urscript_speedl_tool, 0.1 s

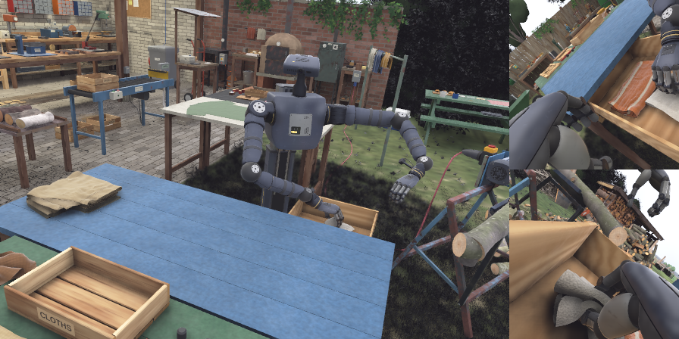R 495 929 1646, 41 91 -10, 88 -42 -21, 9, tips 21 32 124, 22 57 127, 3 55 125, -13 57 123, -31 59 111. L 731 739 1577, -21 97 -15, 77 26 58, 52, tips 15 -13 124, 21 -80 125, 4 -81 125, -12 -81 122, -28 -83 109. Base. Camera 1621, 3 38 93, 100 -9 0

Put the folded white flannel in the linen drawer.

speedl(in_tool([0.004, 0.001, -0.007, 0.00, 0.00, 0.00]), a=5) # right
rq_move(109) # right
set_thumb([-0.008, -0.041, 0.003]) # right
set_index([-0.007, 0.012, -0.006]) # right
set_middle([0.022, -0.005, -0.014]) # right
set_ring([0.001, -0.010, -0.010]) # right
set_little([0.009, 0.009, -0.006]) # right
speedl(in_tool([0.000, 0.000, 0.000, 0.00, 0.00, 0.00]), a=5) # left
rq_move(115) # left
set_thumb([0.000, 0.000, 0.000]) # left
set_index([0.000, 0.000, 0.000]) # left
set_middle([0.000, 0.000, 0.000]) # left
set_ring([0.000, 0.000, 0.000]) # left
set_little([0.000, 0.000, 0.000]) # left
set_base([0.000, 0.000, 0.00])
